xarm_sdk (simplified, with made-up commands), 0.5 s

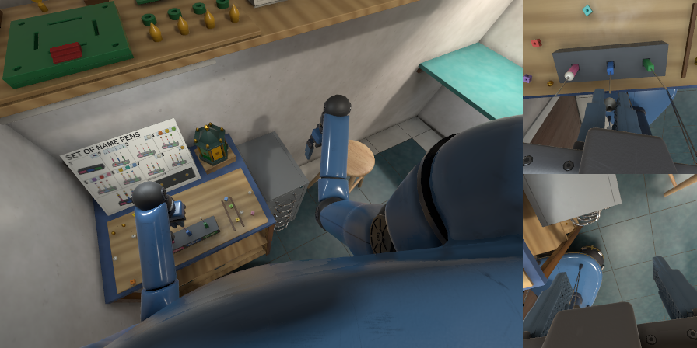R 485 -415 226, 0 0 -100, 0 -100 0, 94. L 409 158 193, 1 0 -100, -17 -98 0, 14. Base. Camera 92 -24 927, 47 -18 -87, -35 -94 0
right.set_servo_cartesian([484.6, -415.3, 225.6, -180.0, 0.0, 0.0])
right.set_gripper_position(850)
left.set_servo_cartesian([408.9, 157.8, 192.6, -179.8, -0.5, -10.0])
left.set_gripper_position(131)
base.move(0.0, 0.0, 0.0)

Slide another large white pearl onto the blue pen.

right.set_servo_cartesian([484.9, -415.1, 225.4, -180.0, 0.0, 0.0])
left.set_servo_cartesian([409.4, 157.9, 179.9, -180.1, -0.3, -10.0])
left.set_gripper_position(105)
base.move(0.0, 0.1, 0.0)
